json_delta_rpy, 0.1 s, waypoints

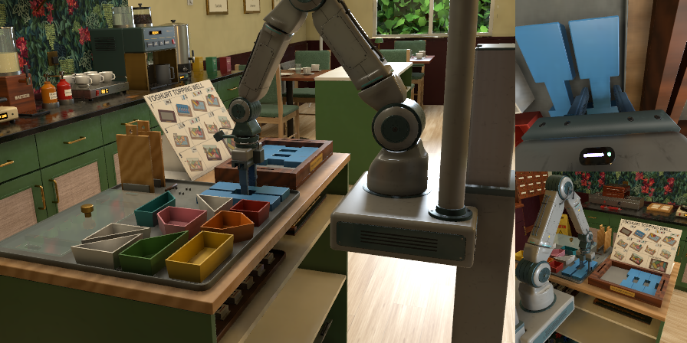R 467 -9 26, 0 0 -100, 1 -100 0, 47. Base. Camera -136 1302 493, 38 -88 -28, -92 -39 -4

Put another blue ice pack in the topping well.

{"arm": {"position": {"x": 0.8, "y": 0.7, "z": 0.9}, "rotation": {"roll": 0.3, "pitch": 0.0, "yaw": -0.2}, "grip": 0.21}, "base": {"forward": 0.2, "left": 0.0, "turn_left": 0.1}}
